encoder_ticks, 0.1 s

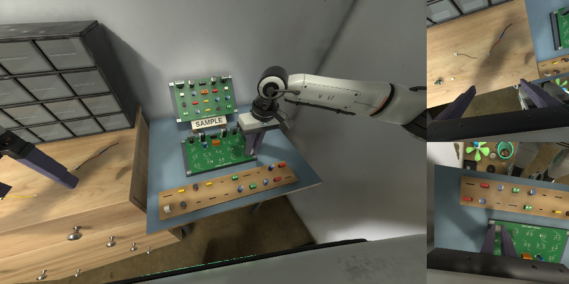R joints 86 45 -89 105 -92 89 -127, 449 -195 909, -1 0 -100, -12 99 0, 14. L joints 88 80 -66 125 -77 109 -133, 330 350 1036, 0 0 -100, 0 -100 0, 128. Torso joints 364. Base. Head -8 49. Camera 147 -11 1330, 65 -9 -75, -14 -99 0
3029,2557,1035,3238,996,3064,601,14,3053,2957,1300,3468,1172,3284,533,128,364,0,0,2048,1957,2605

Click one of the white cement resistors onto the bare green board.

3024,2476,1044,3094,985,3062,538,0,3048,2960,1297,3471,1168,3277,531,128,368,0,0,2048,1957,2604
